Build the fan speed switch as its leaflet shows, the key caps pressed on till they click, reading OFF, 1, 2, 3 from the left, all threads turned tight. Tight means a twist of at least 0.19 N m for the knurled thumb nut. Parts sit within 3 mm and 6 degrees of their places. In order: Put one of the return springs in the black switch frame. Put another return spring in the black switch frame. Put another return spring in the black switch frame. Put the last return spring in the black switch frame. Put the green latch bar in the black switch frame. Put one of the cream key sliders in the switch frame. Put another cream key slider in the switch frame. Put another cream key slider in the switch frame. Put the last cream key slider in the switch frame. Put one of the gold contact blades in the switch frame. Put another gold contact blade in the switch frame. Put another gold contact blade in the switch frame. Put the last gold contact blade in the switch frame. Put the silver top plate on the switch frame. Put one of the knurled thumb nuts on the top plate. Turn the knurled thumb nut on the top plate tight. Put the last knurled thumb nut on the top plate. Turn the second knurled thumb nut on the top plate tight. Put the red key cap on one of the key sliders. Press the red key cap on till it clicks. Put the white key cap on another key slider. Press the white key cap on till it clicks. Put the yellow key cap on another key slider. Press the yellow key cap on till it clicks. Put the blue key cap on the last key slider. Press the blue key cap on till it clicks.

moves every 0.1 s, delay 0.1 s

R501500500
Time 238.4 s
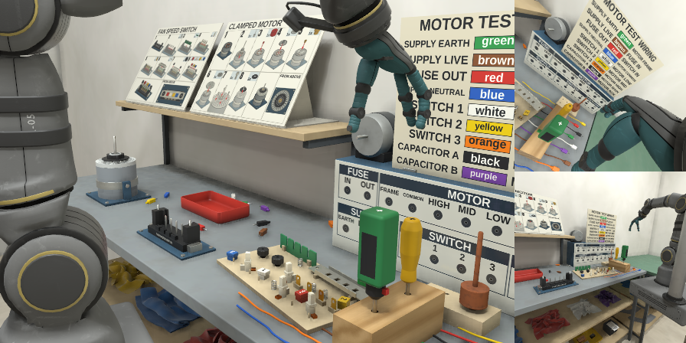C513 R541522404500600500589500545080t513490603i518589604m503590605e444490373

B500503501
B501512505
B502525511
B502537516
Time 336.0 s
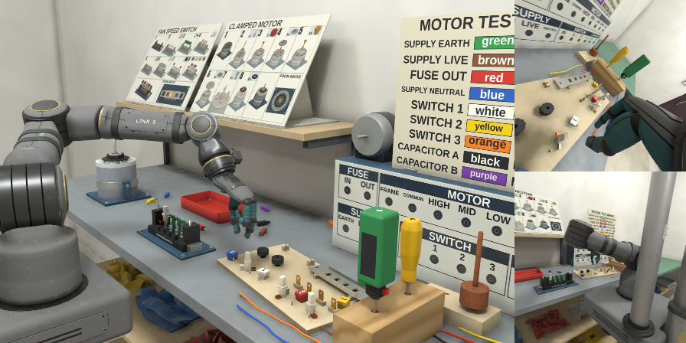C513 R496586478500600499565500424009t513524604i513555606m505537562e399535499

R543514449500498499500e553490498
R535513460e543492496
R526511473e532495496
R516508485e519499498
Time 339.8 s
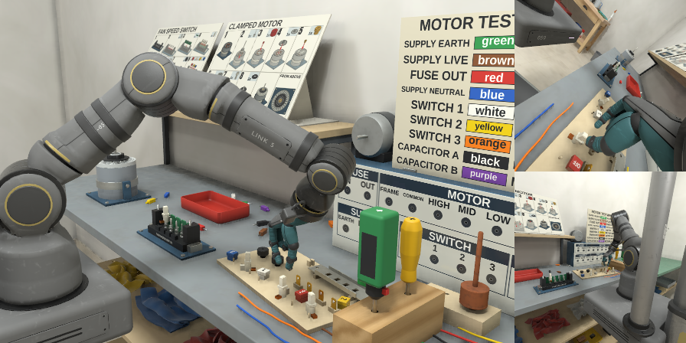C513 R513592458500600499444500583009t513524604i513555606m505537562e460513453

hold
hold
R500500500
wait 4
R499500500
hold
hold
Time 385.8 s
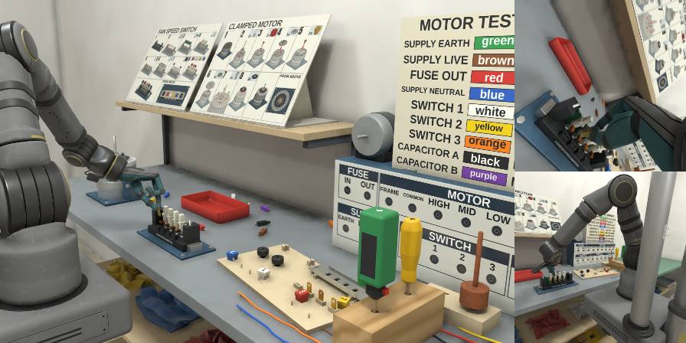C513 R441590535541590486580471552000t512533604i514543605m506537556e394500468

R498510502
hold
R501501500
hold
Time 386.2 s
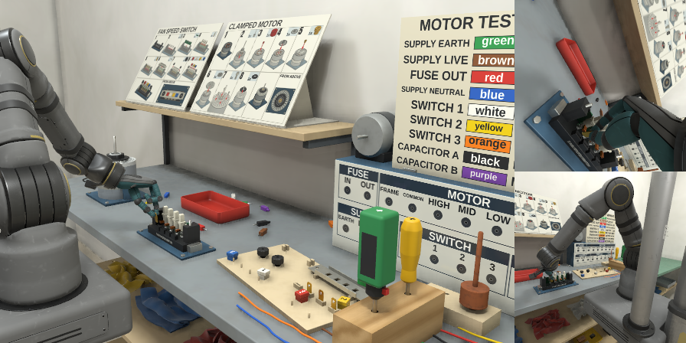C513 R440594536541590486580471552000t512533604i514543605m506537556e392503472

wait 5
R502501499501500501500
R503502499502500501500
R503503499502501502500
R503504499502501502500
R503504499
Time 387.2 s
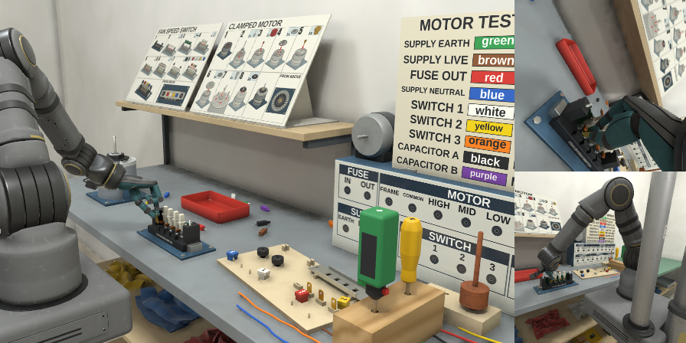C513 R440595536540591488580471552000t512533604i514543605m506537556e392503472

R502505499501500501500
R502505500501500501500
R501505500
hold
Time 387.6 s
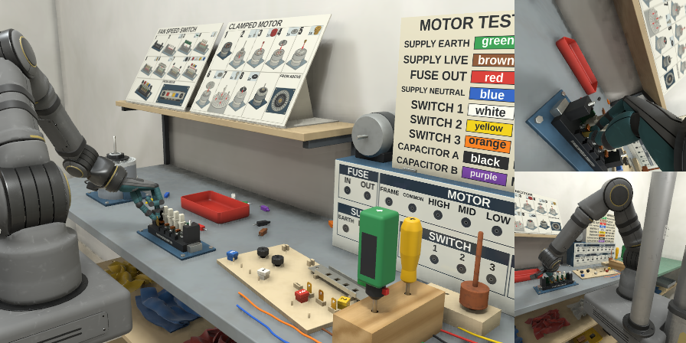C513 R440596536539591489581472551000t512533604i514543605m506537556e391503472

hold
hold
hold
Rt501502499i501498499
Rt499500500i500499500
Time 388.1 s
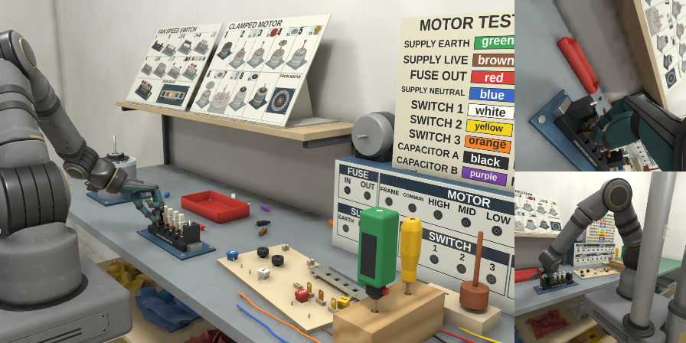C513 R440597536539591489581472551000t512533604i514543605m506537556e391503473

Rt500499500i500501500
Rt500498500i500501500
Rt501498500i500502500
Rt500497500i499503500
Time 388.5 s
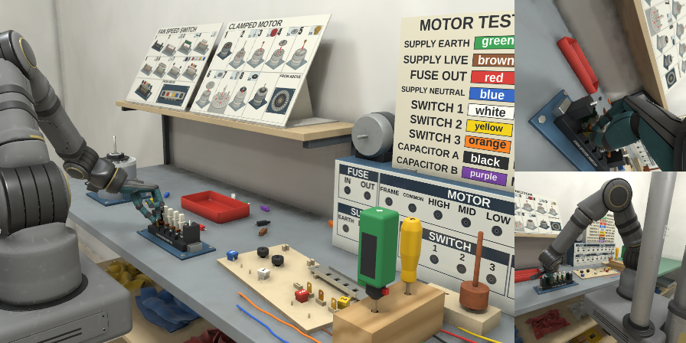C513 R440597536539591489581472551000t512531604i514544605m506537556e391503473

Rt500496500i499507500m500500502
Rt500497500
hold
Rm500500502
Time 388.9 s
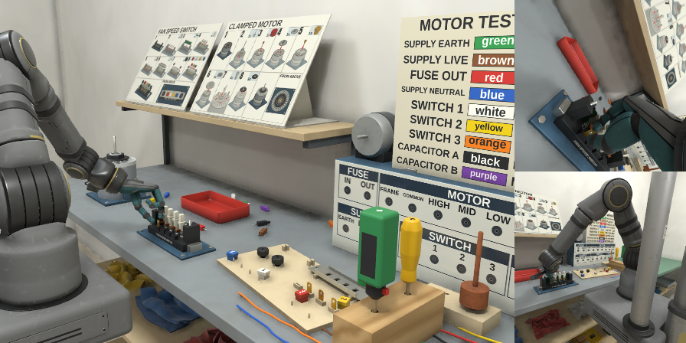C513 R440597536539591489581472551003t512527604i513549605m506537558e391503473

R501499499i499503500
R500499498m500500502
R499499498m500500502
R499499498i499503501
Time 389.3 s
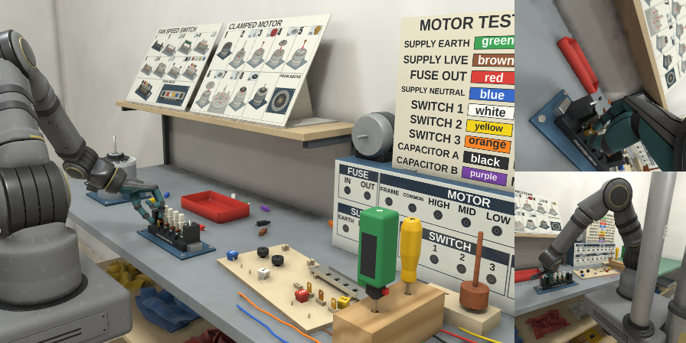C513 R440597536539591489581472551004t512527604i513551605m506537560e391503473

Rm499500502
Ri500500501
Ri500498499m500500501
Ri500498499
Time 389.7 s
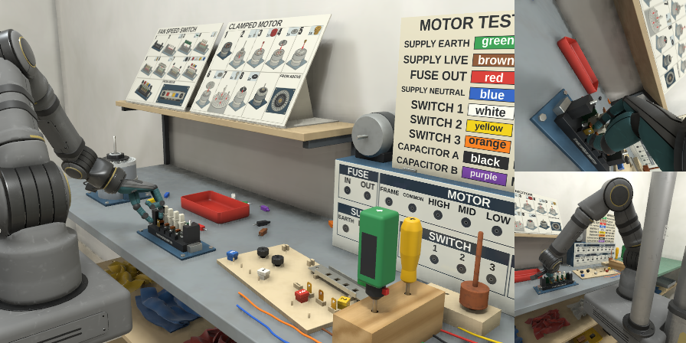C513 R440597536539591489581472551005t513527604i513553606m505537562e391503472

hold
hold
R501495499t500501500
R502489496t501509497i501492497m500500499
R506481487t500502500i500499500m500500501
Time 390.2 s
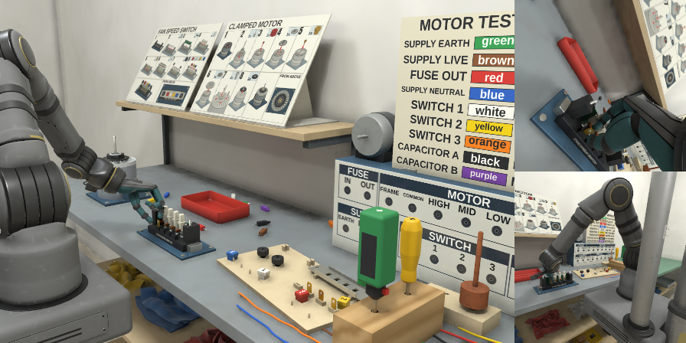C513 R440597536539591489581472551005t513527604i513552605m505537562e391503472

R511475476499500501500t501506498i501494498m499500500
R520471465498500501500t502516493i503485493m500500498
R529469456497501502500t500498501i500502501m500500501
R537471452497501503500t499496502i498505502m500499500
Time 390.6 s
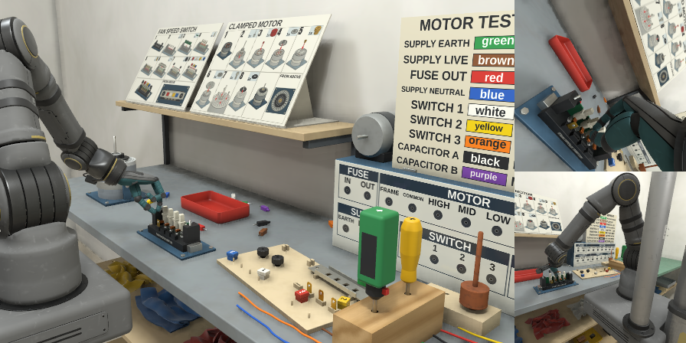C513 R442589530538592489581472551000t514535602i515544602m505537562e397497464

R543475450496501504500i498504501m500500498
R547479450496501504500t500500501i499501500m500500501
R550483451495501504500t501511496i502490496m500500499
R552486452495501504500t500498500i500502501m500500502e543503442
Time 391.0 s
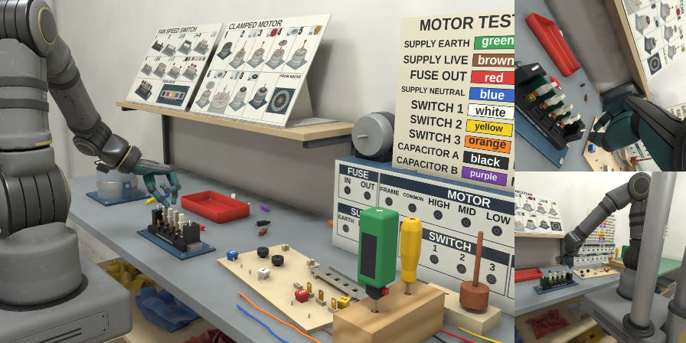C513 R455581515535593485583477552000t513531604i514548604m505537561e413490447

R553488453495501504500t500501499i500501500m500500501e536508443
R554491453495501504500t500499500i499503501m500500498e528511447
R555493453495501504500t501507498i501495498e518512453
R556495454496501503500t502512496i502489496e510511461
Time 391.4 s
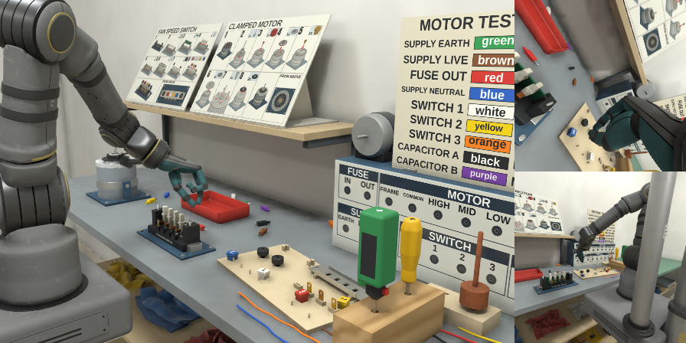C513 R471577499530593480584484552000t513534603i514547604m505536562e425492429

R557498455496501503500t501513495i502488495m500500497e505510469
R557500456496501503500t500504499i500496499e502508479
R557503456496501503500t499492502i498505502m500499503e502505487
R557506456496501503500i499505502m500500504e504503495
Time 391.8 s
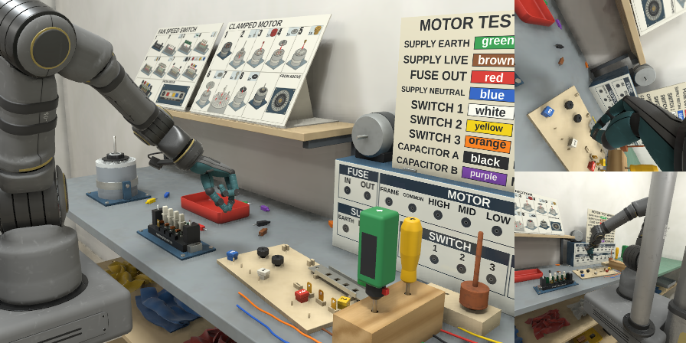C513 R488576485526593476585490552000t513537602i514545603m505537558e428495417

R557509456496501503500e508502500
R557512456496501503500e515504501
R556515457m500500501e523509497
R555521458497500502500
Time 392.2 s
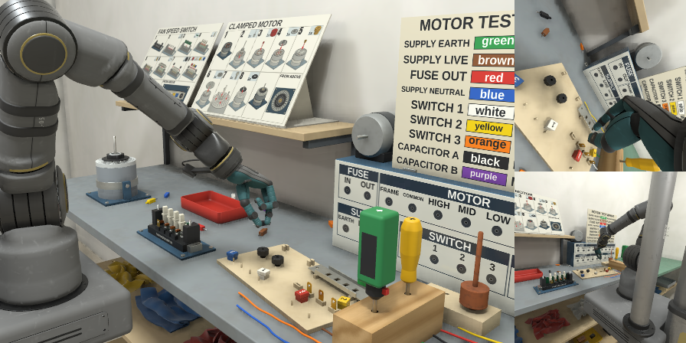C513 R506578471522593472586496551001t512530604i513550605m505537562e430497416

R551528459498500502500
R545534463498500502500
R536537469498500501500
R525534478
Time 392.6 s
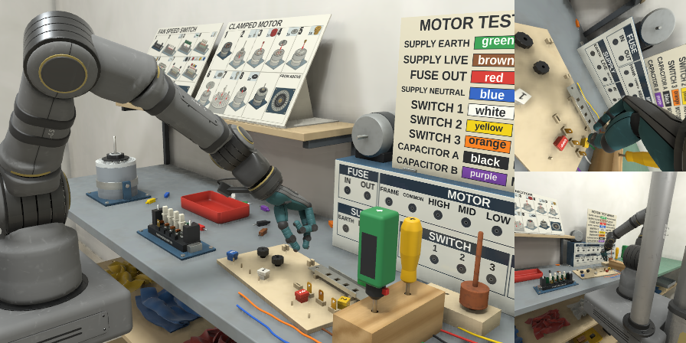C513 R523586458519593469586499551001t512529604i513550605m505536562e440502412

R515526486
R508516493
hold
hold
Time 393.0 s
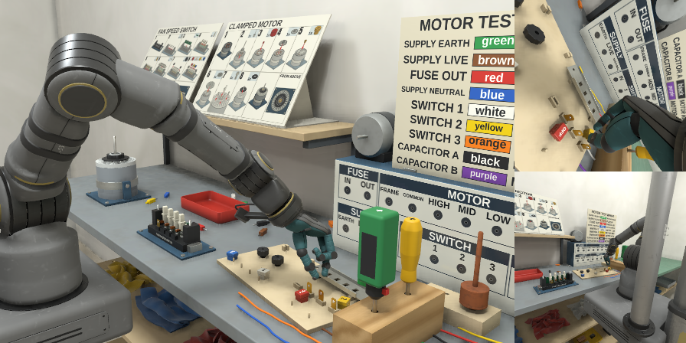C513 R529595452519593468586500551001t512529604i513550605m505536562e447509409

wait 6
R500500501
hold
hold
hold
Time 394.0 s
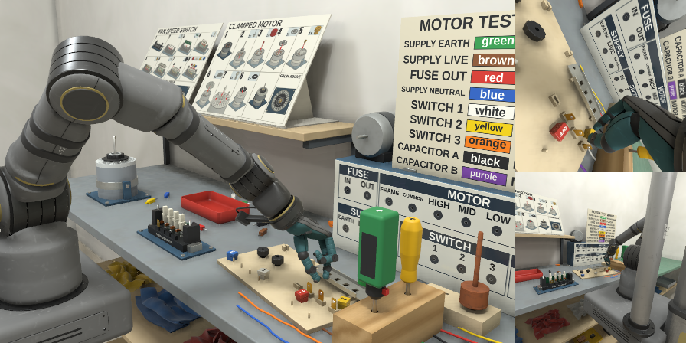C513 R529595452519593468586500551001t512529604i513550605m505536562e448509409

hold
hold
R500500500
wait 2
R500507500500501500500
R500513500
R500518500
R500519500500501500500
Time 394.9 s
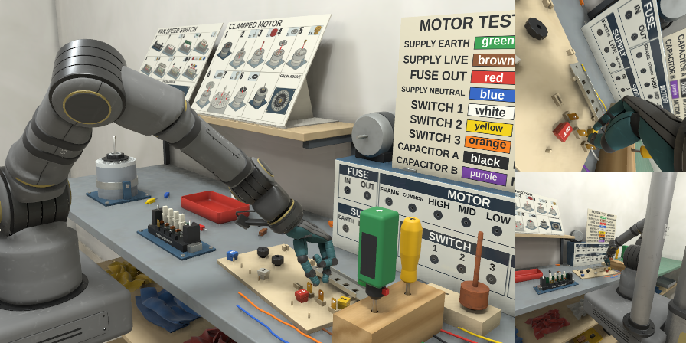C513 R529598451519593468586500551001t512529604i513550605m505536562e449510408

R500515500
hold
hold
hold
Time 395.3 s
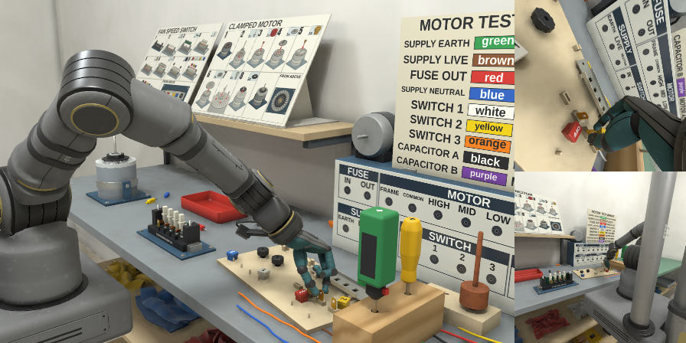C513 R529602451519593468587500550001t512529604i513550605m505536562e451513407

hold
Rt500502500i500498500
Rt500504500i500496500
Rt500504500i500495500
Rt500504500i500495500
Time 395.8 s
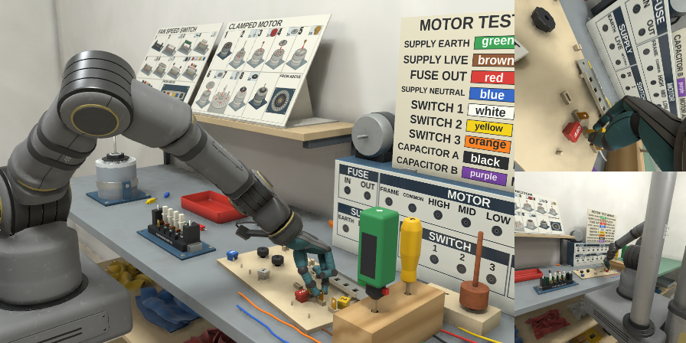C513 R529602451519593468587500550000t512532604i513547606m505536562e452513407

R500499501t500504500i501495499
R500494501t500502500i500497499
R499488502t501504498i501494498m500500499
R494480506t501505498m500500497
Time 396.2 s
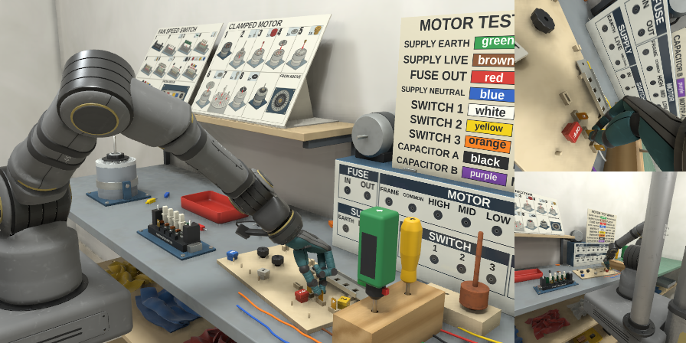C513 R529602452519593468587500550000t512533605i514545606m505536562e451513407

R487474513501500499500t501506498i501493498
R474471524502499498500m500500497e477474515
R463471534502499497500m500500497e472471519
R454474542502499497500
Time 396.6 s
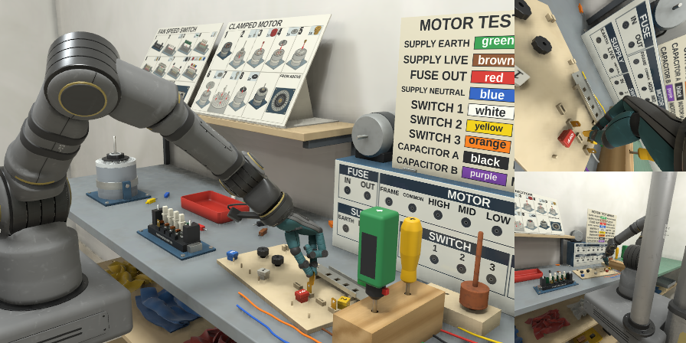C513 R524593456521593469586498550000t513534604i514544606m505536559e447508409

R449478546503499497500
R447481548503499497500m500501498
R446483549503499496500
R446486549503499496500
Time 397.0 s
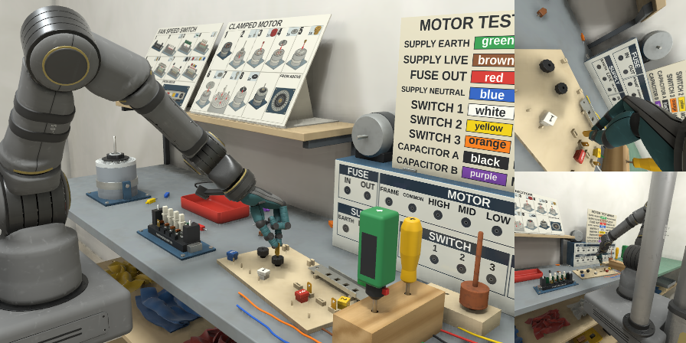C513 R508586471525593472586492551000t513534604i514544606m505537556e438499416

R446488549503499496500e489490517
R446489549504499496500e493492519
R446491550504499496500e494492524
R445492550504499496500e490491532
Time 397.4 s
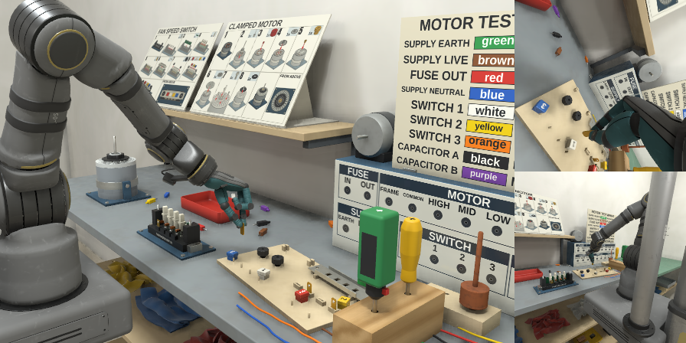C513 R491582487529592476585486551000t513534604i514544606m505537556e433495423

R445494550503499496500e483489540
R445496550503498497500
R445498550503498497500
R445501550504499496500
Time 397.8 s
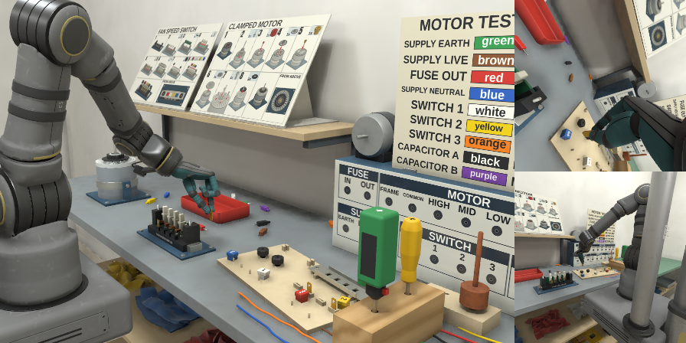C513 R474580503534592480583481552000t513534604i514544606m505537556e428492435

R445504551504499496500
R445509551504499496500
R447515549504498496500
R453525543504498497500
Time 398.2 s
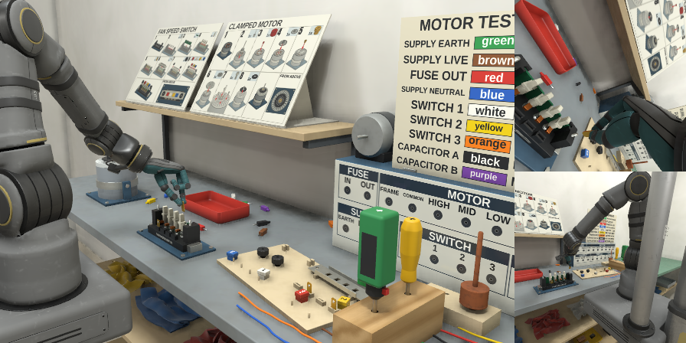C513 R457581519539591483582475552000t513534604i514544606m505537556e404492453

R461533536503499498500
R473534524
R485528513
R494518505
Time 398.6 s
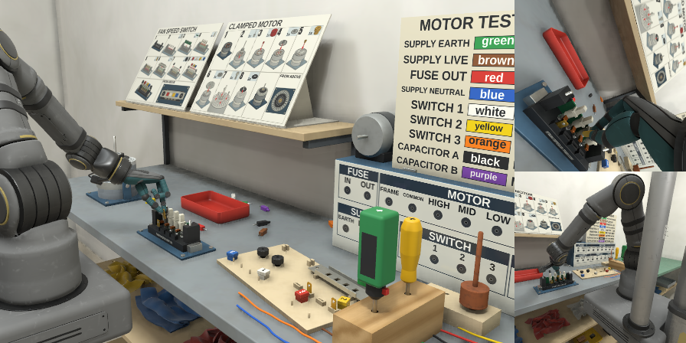C513 R445591530542590486580471552000t513534604i514544606m505537556e387501465

R499509501500499500500
hold
hold
R501500500
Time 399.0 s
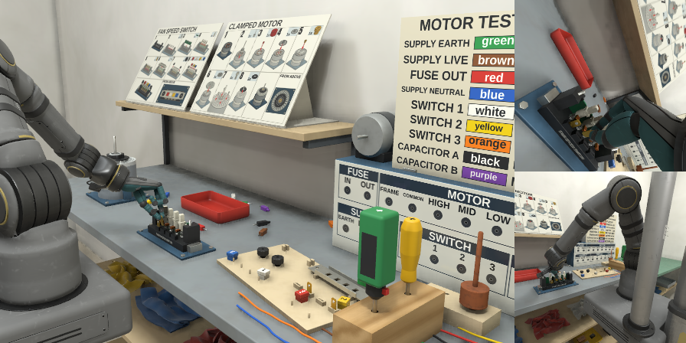C513 R444594531542590487580471552000t513534604i514544606m505537556e384504468

hold
hold
hold
hold
R501499499
hold
R502499499
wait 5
R501501499501499500500
R501503499502497500500
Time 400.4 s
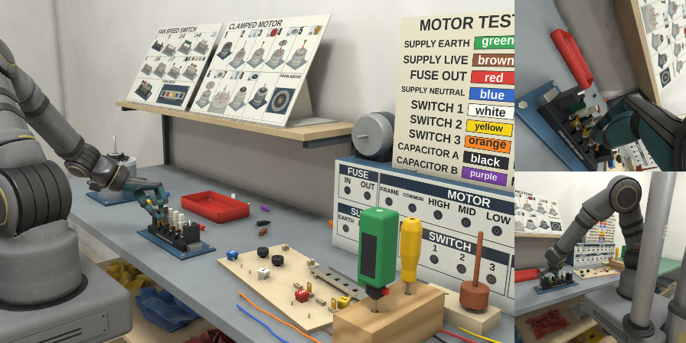C513 R444594531542590487580471552000t513534604i514544606m505537556e384504468

R501504499503495500500
R501505499503495500500
R501505499
R501505499
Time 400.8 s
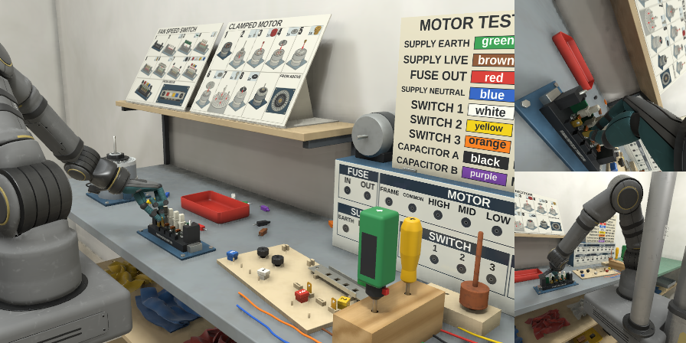C513 R444595531542590491578469555000t513534604i514544606m505537556e382505468

R501505499501499500500
R501504499
R501503500
hold
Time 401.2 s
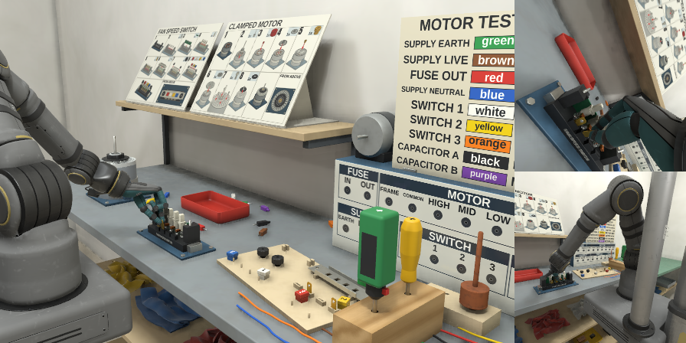C513 R444597531543590492577468556000t513534604i514544606m505537556e381506468

hold
hold
Rt501504499i501496499
Rt500502500i500499500
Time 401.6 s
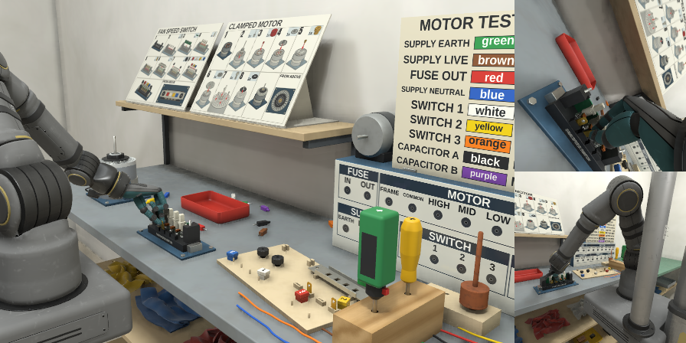C513 R444597531543590493577468556000t513534604i514544606m505537556e380506468

Rt500499500i500501500
Rt500499500
Rt500498499i500502500
Rt500498499i499504500
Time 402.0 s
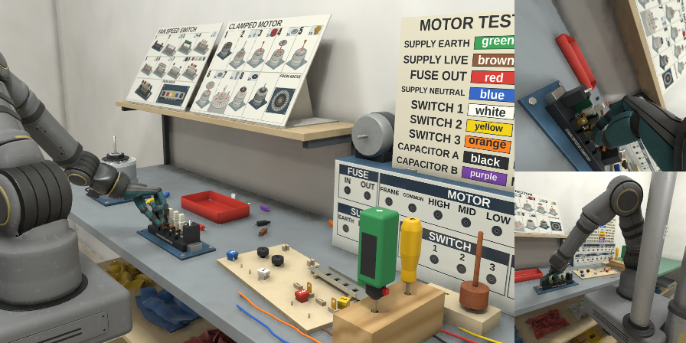C513 R444597531543590493577468556000t512532605i514543606m505537556e380506468

Rt500495500i498511501m500500501
Rt500493500i498515500m500499504
Rt500496500i499509499m500500504
Rt501500500i500502498m500500504
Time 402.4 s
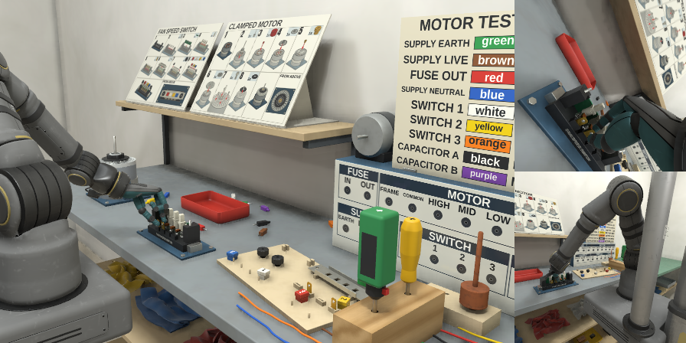C513 R444597531543590493577468556004t512527604i513550607m505537557e380506468

Rt500501500m500499503
Rt500501500m500500502
Rm500500501
R500499498
R499499497
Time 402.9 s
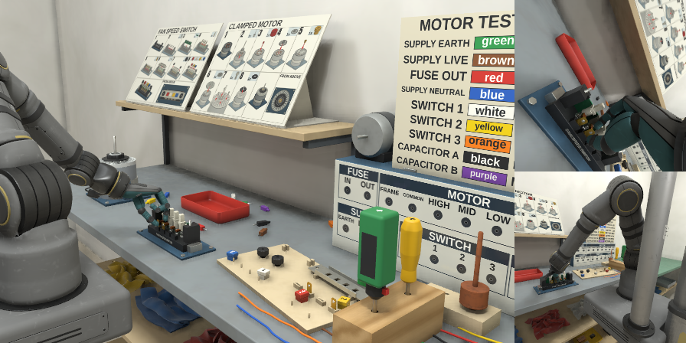C513 R444597531543590493577468556005t513526604i513552605m505537562e380506468

hold
hold
hold
hold
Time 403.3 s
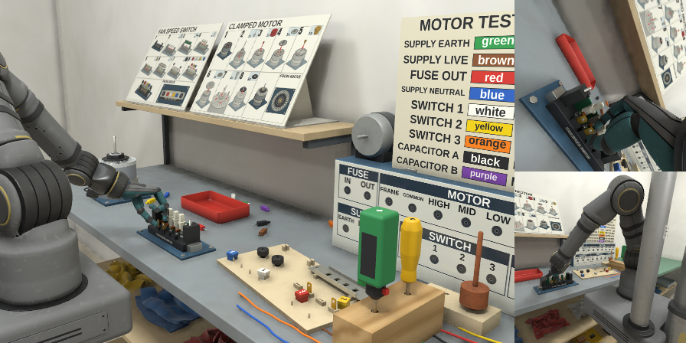C513 R443597530543590493577468556005t513526604i513552605m505537562e380506468

R500494498t500501500i500498500
R501487495499500501500t501509497i501492497
R507477486498501503500t500502500i500499500
R516471475495503505500t501505499i501496499
R529473464493504507500t502516494i503485494m500500498
